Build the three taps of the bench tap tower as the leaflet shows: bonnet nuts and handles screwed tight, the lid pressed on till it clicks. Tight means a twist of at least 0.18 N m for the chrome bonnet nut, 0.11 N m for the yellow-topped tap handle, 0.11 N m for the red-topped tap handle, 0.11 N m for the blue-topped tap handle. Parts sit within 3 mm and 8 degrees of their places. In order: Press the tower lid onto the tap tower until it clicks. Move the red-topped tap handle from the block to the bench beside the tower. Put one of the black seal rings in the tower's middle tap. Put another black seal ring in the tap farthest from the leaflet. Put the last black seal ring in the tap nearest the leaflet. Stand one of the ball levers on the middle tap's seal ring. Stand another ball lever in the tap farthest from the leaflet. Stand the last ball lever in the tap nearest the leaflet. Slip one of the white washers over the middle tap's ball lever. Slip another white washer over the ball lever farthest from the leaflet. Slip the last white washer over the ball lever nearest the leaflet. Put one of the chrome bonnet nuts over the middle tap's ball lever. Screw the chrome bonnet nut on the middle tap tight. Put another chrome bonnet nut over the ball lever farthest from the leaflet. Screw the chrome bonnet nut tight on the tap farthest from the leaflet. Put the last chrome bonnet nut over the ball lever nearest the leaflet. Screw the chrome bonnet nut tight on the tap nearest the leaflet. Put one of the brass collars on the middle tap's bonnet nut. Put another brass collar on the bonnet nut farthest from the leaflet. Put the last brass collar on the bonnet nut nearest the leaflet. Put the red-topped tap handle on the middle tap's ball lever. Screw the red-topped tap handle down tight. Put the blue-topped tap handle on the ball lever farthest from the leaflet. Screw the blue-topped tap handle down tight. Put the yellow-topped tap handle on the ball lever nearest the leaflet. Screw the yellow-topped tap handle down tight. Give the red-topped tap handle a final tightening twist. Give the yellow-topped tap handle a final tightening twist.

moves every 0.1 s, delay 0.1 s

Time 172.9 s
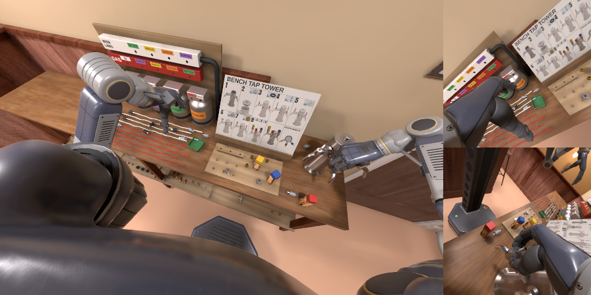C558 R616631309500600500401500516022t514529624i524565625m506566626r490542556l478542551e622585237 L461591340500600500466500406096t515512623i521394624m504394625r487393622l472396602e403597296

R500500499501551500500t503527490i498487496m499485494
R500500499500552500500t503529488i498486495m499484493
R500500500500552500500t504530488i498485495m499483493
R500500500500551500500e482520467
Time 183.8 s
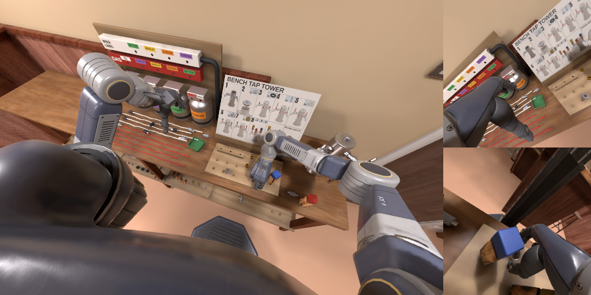C558 R547673312500600500458500409039t515519624i524574626m506574625r490540566l478539559e593590280 L461592340500600500466500406096t515512623i521394624m504394625r487393622l472396602e403597295

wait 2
Rt500505500i500494500m500495500
hold
Rt500505500i500494500m500495500
Rt500505500i500494500m500495500
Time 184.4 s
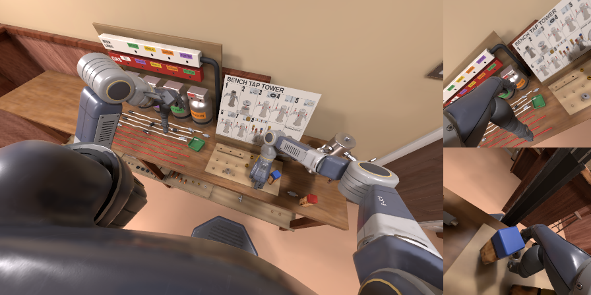C558 R547673312500600500458500409031t515523625i524568626m506570625r490540566l478539559e593590280 L461592340500600500466500406096t515512623i521394624m504394625r487393622l472396602e403597295

Rt500505500i500494500m500495500
Rt500500499i500496500m500495500
Rt500499499i499499499m500495500
Rt500506499i499496499m500499499
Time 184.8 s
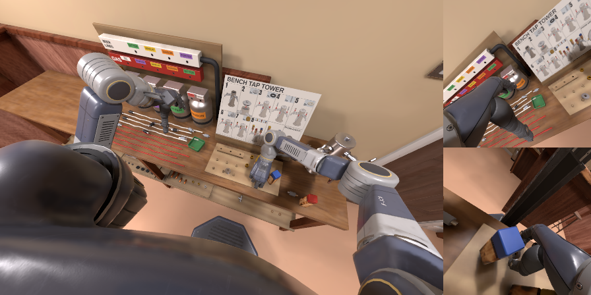C558 R547673312500600500458500409025t515524625i524565626m506565626r490540566l478539559e593590280 L461592340500600500466500406096t515512623i521394624m504394625r487393622l472396602e403597295

Rt501514498i499494499m500498499r500500497l500500498
Rt501519496i499492498m500496498l501500497
R500495498m500494498r500500497
R500487498t502516496i498490497m500493497r500500497l501501497e505492502
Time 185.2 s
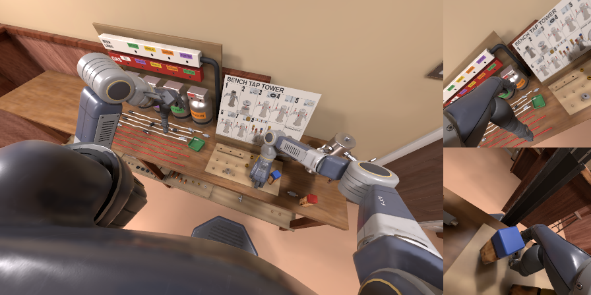C558 R547672312500600500458500409023t514527624i524564626m506565625r490540564l479539557e593590280 L461592340500600500466500406096t515512623i521394624m504394625r487393622l472396602e403597295

R501474494r500500497e513486500
R503458487r500500497l500501498e522482494
R509447482500501500500r500500497l500500498e529478487
R519441481500502500500e533474482
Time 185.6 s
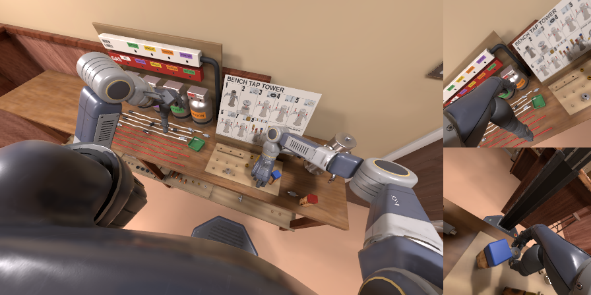C558 R548658308500600501458501409023t515527624i524564626m506564625r490540560l479540554e603582277 L461591340500600500466500406096t515512623i521394624m504394625r487393622l472396602e403597295

R530443482499507500500i499490497r500501497l500501498e536473474
R539448485499515500500e537477464
R546454490499523501500e535480456
R550459493499527501500r500501499l500501499e530482453
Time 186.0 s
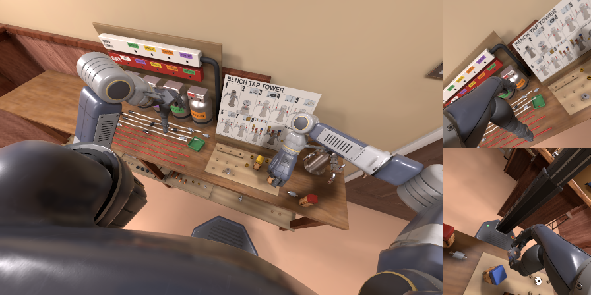C558 R562634301500600501444501417023t515527625i524564626m506564625r490541557l479541552e619571262 L461591340500600500466500406096t515512623i521394624m504394625r487393622l472396602e403597296

R552464495500529500500e524485453
R553468496500531500500e519485454
R555471499499533500500r499501499e514485458
R556474502499533500500e509487464
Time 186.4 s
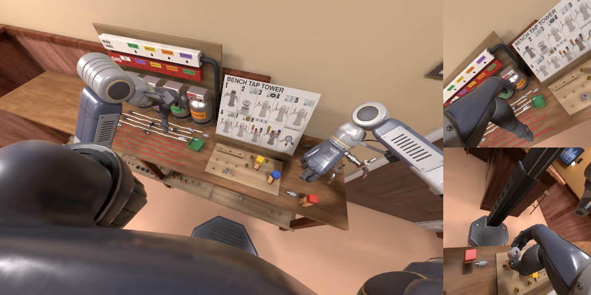C558 R585618300499600501413500451023t515527625i525564626m506564625r490542557l478542551e627564241 L461591340500600500466500406096t515512623i521394624m504394625r487393622l472396602e403597296

R556477504500533500500e506489470
R557480506500533499500e503492477
R558482508500531499500e502491487
R559484511500529500500e501490497
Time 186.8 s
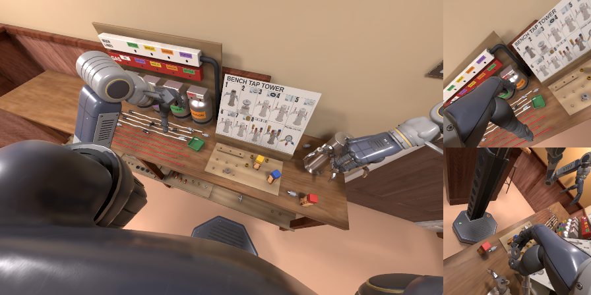C558 R610609302499600500400499500023t515527625i525564626m506564625r490542556l478542551e629560230 L461591340500600500466500406096t515512623i521394624m504394625r487393622l472396602e403597296

R557487515500526500500e500493508
R552490518500522499500e499492517
R540494517500516499500e498493520
R525496514500509499500
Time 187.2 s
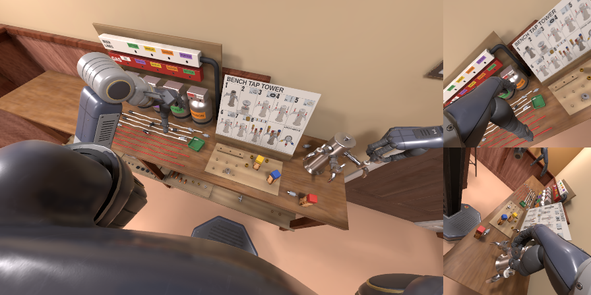C558 R635604309499600500407499537023t515527625i525564626m506564625r490542556l478542551e629556236 L461591340500600500466500406096t515512623i521394624m504394625r487393622l472396602e403597296

R512498509
R504499503500501499500
R500500500
hold
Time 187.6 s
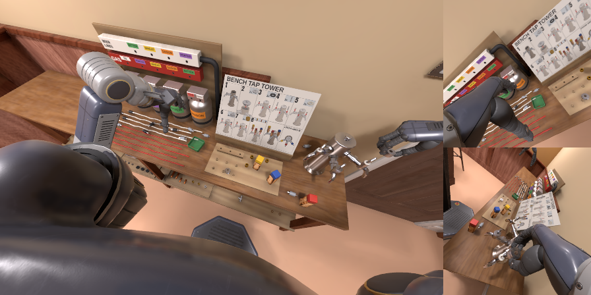C558 R641603312499600500409499542023t515527625i525564626m506564625r490542556l478542551e628556239 L461591340500600500466500406096t515512623i521394624m504394625r487393622l472396602e403597296

Rt503516496r500501500
hold
hold
R497499500
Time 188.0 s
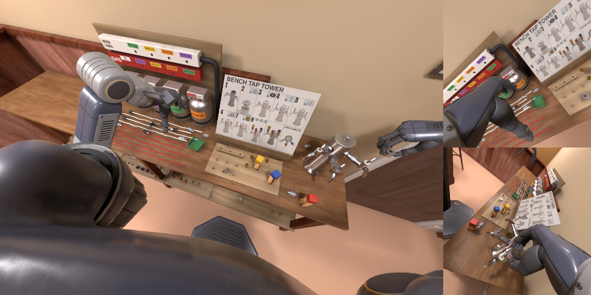C558 R640603312499600500409500542023t516526625i525564626m506564625r490543556l478542551e628556239 L461591340500600500466500406096t515512623i521394624m504394625r487393622l472396602e403597296

hold
hold
hold
R499506499
R498512499m500495498
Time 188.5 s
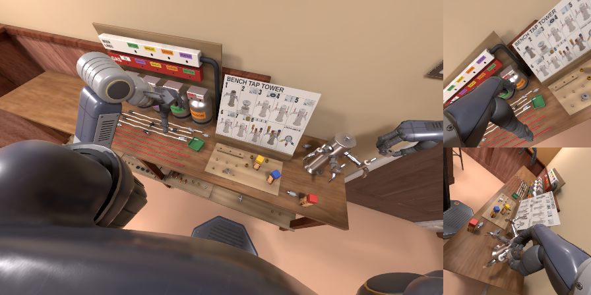C558 R640603312499600500409500542023t516526625i525564626m506564625r490543556l478542551e628556239 L461591340500600500466500406096t515512623i521394624m504394625r487393622l472396602e403597296

R498512499
R498509499
R498507499
R499506499
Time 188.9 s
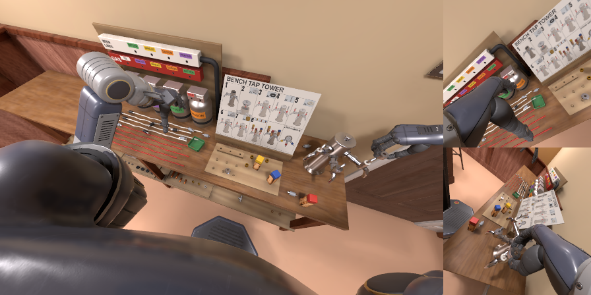C558 R639609312499600500409499542023t516526625i525564626m506564625r490543556l478542551e628559239 L461591340500600500466500406096t515512623i521394624m504394625r487393622l472396602e403597296

R499508499
R499511499
R499513499
R499513499
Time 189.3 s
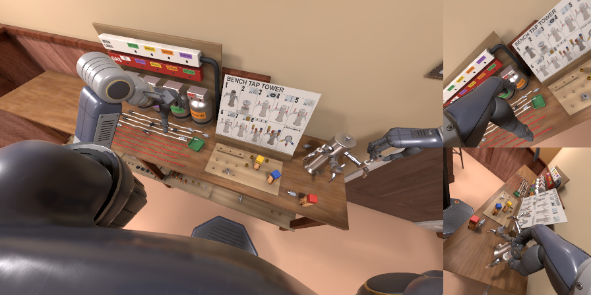C558 R639613312499600500409499542023t516526625i525564626m506564625r490543556l478542551e628562239 L461591340500600500466500406096t515512623i521394624m504394625r487393622l472396602e403597296

R499512499t501517495e499502501
R499510499e499503502
R499507500e499503503
R499506500
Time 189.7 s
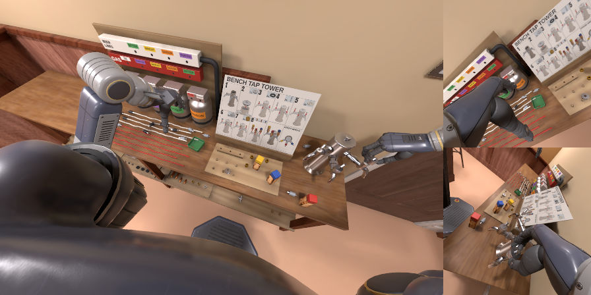C558 R639619312499600500409499542022t516527624i525564626m506564625r490543556l478542551e628564239 L461591340500600500466500406096t515512623i521394624m504394625r487393622l472396602e403597296

R500504499
R499503499
hold
hold
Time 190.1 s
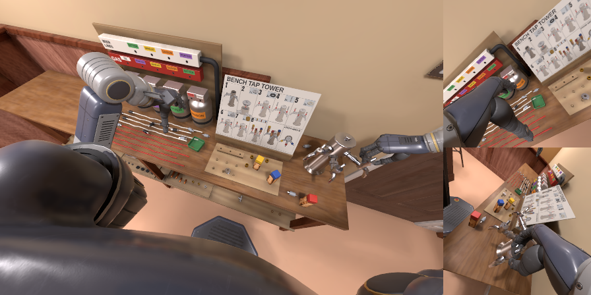C558 R639621313499600500409499542022t516527624i525564626m506564625r490543556l478542551e627564239 L461591340500600500466500406096t515512623i521394624m504394625r487393622l472396602e403597296

hold
hold
hold
R500499498
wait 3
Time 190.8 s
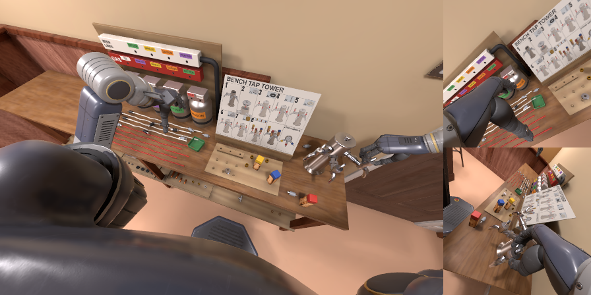C558 R639621312499600500409500542022t515527624i525564626m506564625r490543556l478542551e627564239 L461591340500600500466500406096t515512623i521394624m504394625r487393622l472396602e403597296

R498501500
R498503500
R498504499
R499503499500502499500
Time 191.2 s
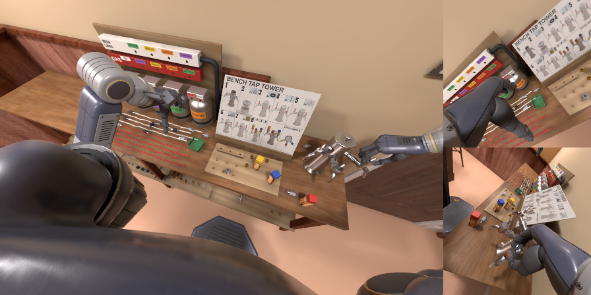C558 R639622313499600500409500542022t515527624i525564626m506564625r490543556l478542551e627565239 L461591340500600500466500406096t515512623i521394624m504394625r487393622l472396602e403597296

R500501499500515499500
R500500499501529500500
R500500499501539500500e502503456
R500500499500545500500
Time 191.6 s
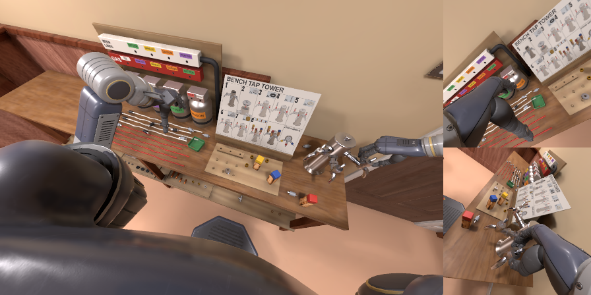C558 R639622312500600500426500567022t515527624i525564626m507564625r490543556l478542551e628567226 L461591340500600500466500406096t515512623i521394624m504394625r487393622l472396602e403597296

R500500499500546500500e499491460
R500500499501545500500
R500500499501540500500e499471477
R500500500501535500500
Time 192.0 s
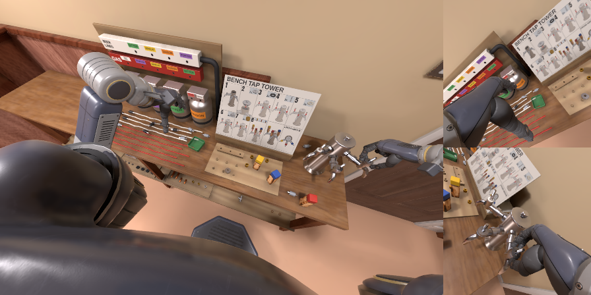C558 R640622312500600500485500599022t515527624i525564626m507565625r490543556l478542551e628559212 L461591340500600500466500406096t515512623i521394624m504394625r487393622l472396602e403597296

R500500500501532500500
R500499499501531500500e499462508
R499499500500528501500
R500499500500518501500
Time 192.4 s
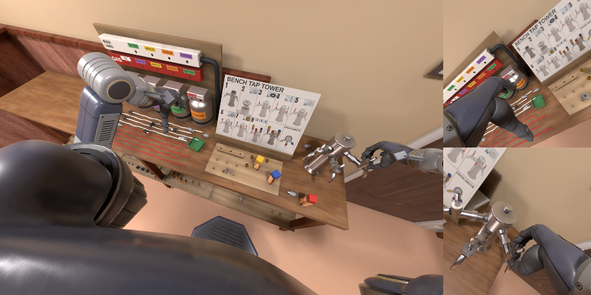C558 R640622312500600500532500595023t515527624i525564626m507565625r490543556l478542551e628544214 L461591340500600500466500406096t515512623i521394624m504394625r487393622l472396602e403597296

R500499500501507500500e500494505
hold
hold
Rt503513497i498492498m499496499
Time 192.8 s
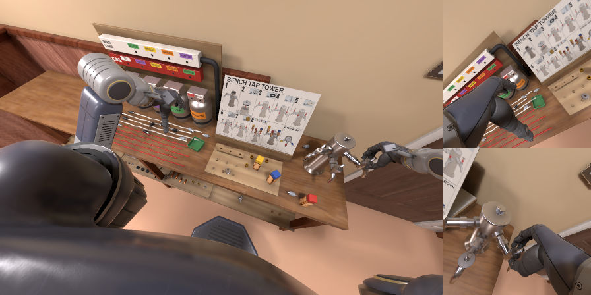C558 R640623312500600501542499591023t514527624i525564626m507565625r490543556l478542551e627542215 L461592340500600500466500406096t515512623i521394624m504394625r487393622l472396602e403597296

Rt501505499i499497499m500498499
Rt500499500i500501500m500501500
Rt500498500i500502500m501502500
Rt500498500i500504500m500504500
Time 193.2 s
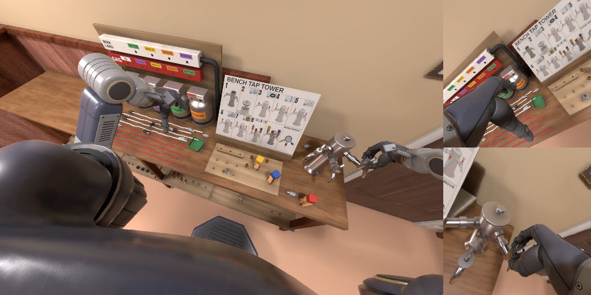C558 R640623313500600501542499591026t514524625i524565626m506565625r490543556l478542551e627542215 L461592340500600500466500406096t515512623i521394624m504394625r487393622l472396602e403597296

Rt500497500i500505500m500505500
Rt501493500i500510500m500508501r500500503l500500502
Rr500498506l501498505
Rt501497500r500499504l500499503
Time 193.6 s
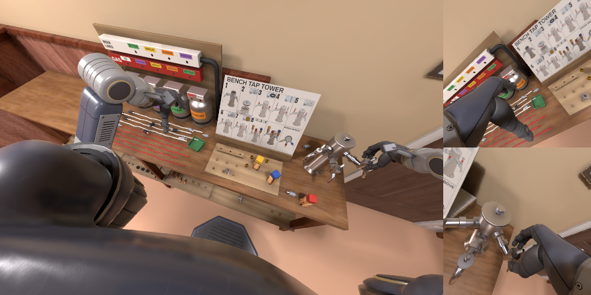C558 R640623313500600501542499591038t515519625i524573626m507572625r490543558l478542552e627542215 L461592340500600500466500406096t515512623i521394624m504394625r487393622l472396602e403597296

Ri499501500m500502500r500497504l501498505
Rt500501500r500498504
R502499505
R505498511l500500502
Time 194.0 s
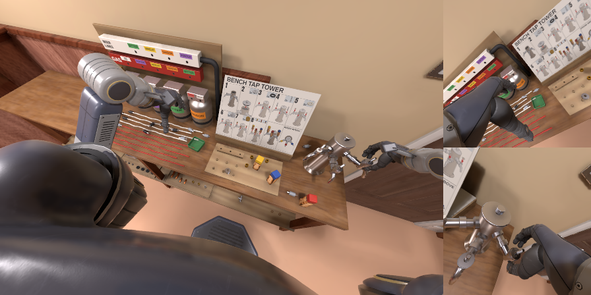C558 R640623313500600501542499591043t515518625i523575626m507575626r490540564l479539558e628543216 L461592340500600500466500406096t515512623i521394624m504394625r487393622l472396602e403597296

R501499513r500501502
R495499513500500500500
R497499514t501509500
R501499516t503513500e501502515
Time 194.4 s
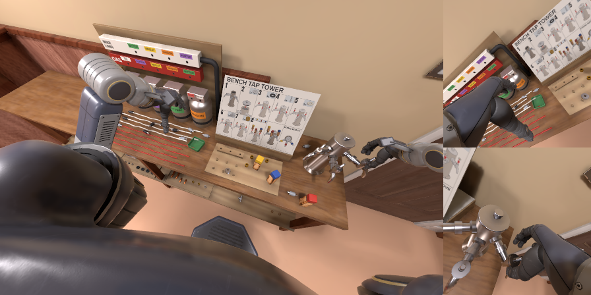C558 R640623318500600500542500591052t513508625i523575626m507575626r490540566l478539559e628544222 L461592341500600500466500406096t515512623i521394624m504394625r487393622l472396602e403597296

R505499519t501517499e501502517
R507499520t498520498e501504518
R513500512t495517498e501506511
R517499503t498501500e500505503
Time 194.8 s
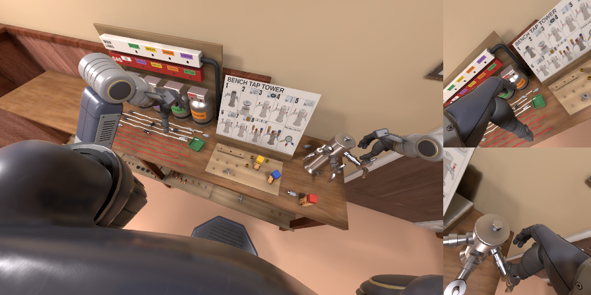C558 R642623325500600500542500591037t516523624i523575626m507575626r490540566l478539560e629546227 L462592341500600500466500406096t515512623i521394624m504394625r487393622l472396602e403597295

R517498492t499495501
R512498485t500493501
R501498483
R491500484
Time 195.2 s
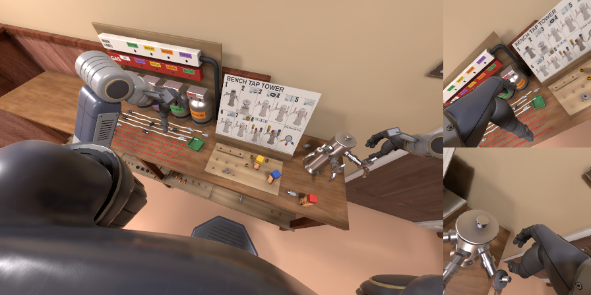C558 R648621322500600500542500591040t515520624i523575626m507575626r490540566l478539560e629545223 L461591340500600500466500406096t515512623i521394624m504394625r487393622l472396602e403596296

R490500486t500499500
R490500486t501494501
R487500489t503490501
R483500495t505489502e499492501
